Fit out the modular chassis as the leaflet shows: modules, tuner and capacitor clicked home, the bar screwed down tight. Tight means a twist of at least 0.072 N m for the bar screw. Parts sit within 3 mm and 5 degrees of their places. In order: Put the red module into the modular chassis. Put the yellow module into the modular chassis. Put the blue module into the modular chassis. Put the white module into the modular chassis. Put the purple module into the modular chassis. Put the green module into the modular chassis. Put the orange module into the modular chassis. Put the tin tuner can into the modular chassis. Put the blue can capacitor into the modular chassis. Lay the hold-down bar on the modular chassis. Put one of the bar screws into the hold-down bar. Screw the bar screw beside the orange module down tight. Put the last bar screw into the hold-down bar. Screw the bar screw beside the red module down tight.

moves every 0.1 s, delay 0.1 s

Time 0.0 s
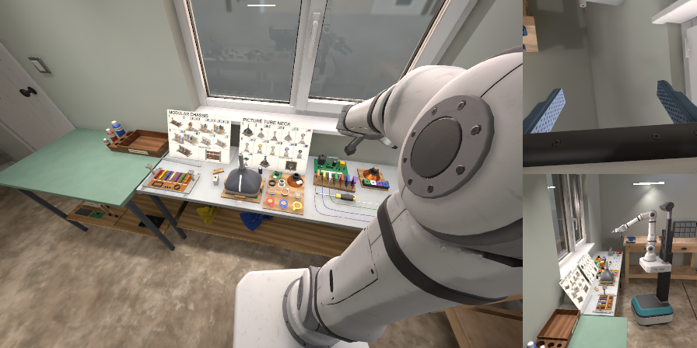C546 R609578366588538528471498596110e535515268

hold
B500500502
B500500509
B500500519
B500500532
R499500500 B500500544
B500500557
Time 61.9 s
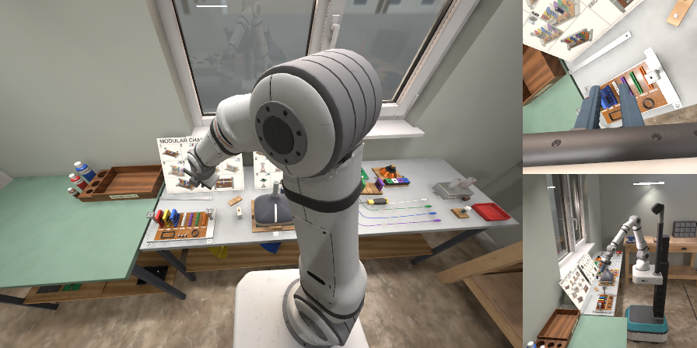C546 R445627364465586538577549458021e516519288

R559469511495523504500
R560472512495524503500
R562475512495524503500
R563477512495525503500
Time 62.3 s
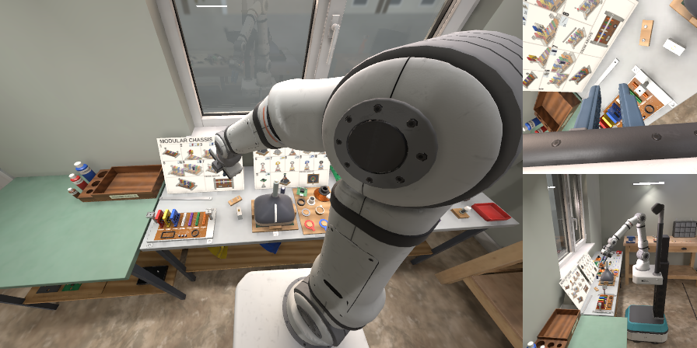C546 R470616369473587542555550433021e529516277

R564480513495525504500
R564483513496526504500
R565486514497526504500
R566489514498527504500
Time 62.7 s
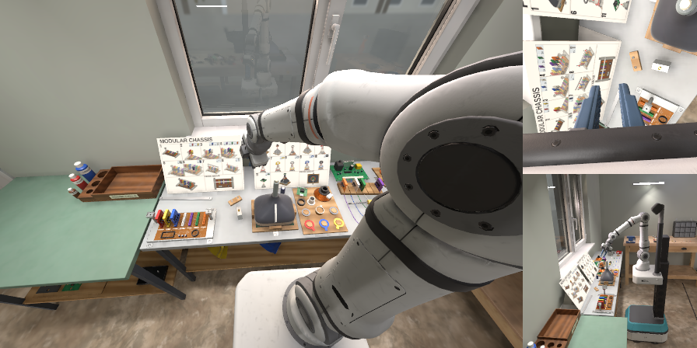C546 R496608374482587545525548416021e535515269

R567493515498527504500
R567496516498527504500
R567499517499527504500
R567504516500527504500
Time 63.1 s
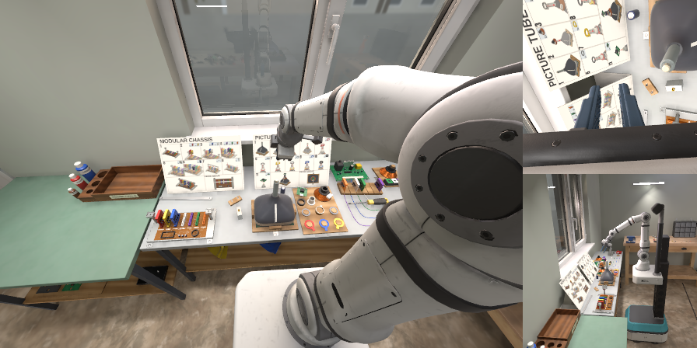C546 R522606380494588548488547413021e535515267

R567507516500527504500
R566510517500526505500
R565513518501526505500
R564517518502526505500
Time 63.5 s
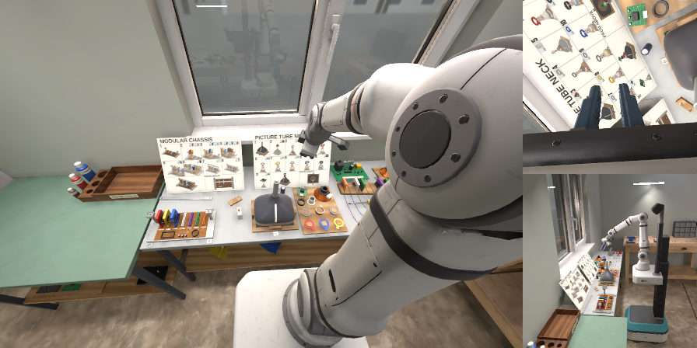C546 R549610386505587549454545424021e536516275

R564520517503525505500
R563523518503524505500
R562526518503523505500
R560529518503523505500
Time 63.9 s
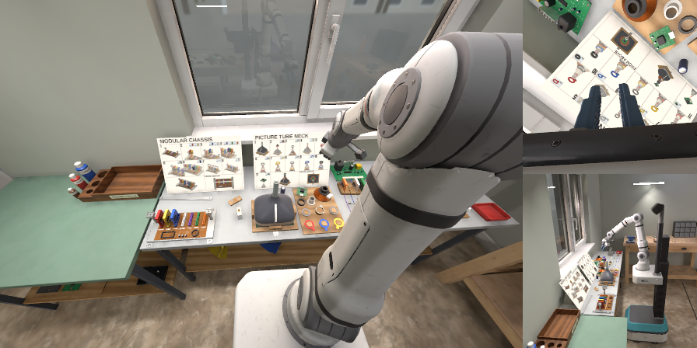C546 R574619393515586549428543446021e542518289

R558531517503522506500
R557533516498521507500
R555536515492520508500
R553540514486520510500
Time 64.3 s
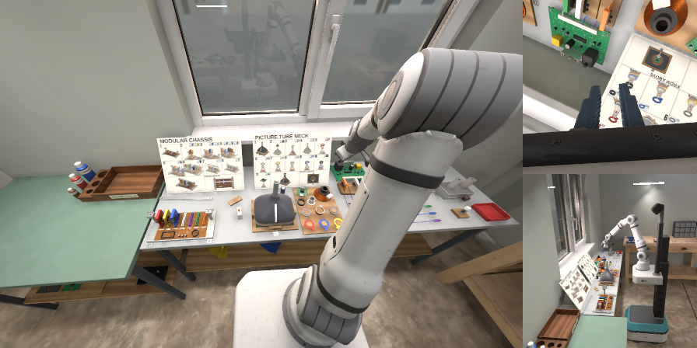C546 R597632399520589542411534469021e553525306

R551542512481519512500
R549543511480518512500
R547544510481517511500
R542547509484516509500
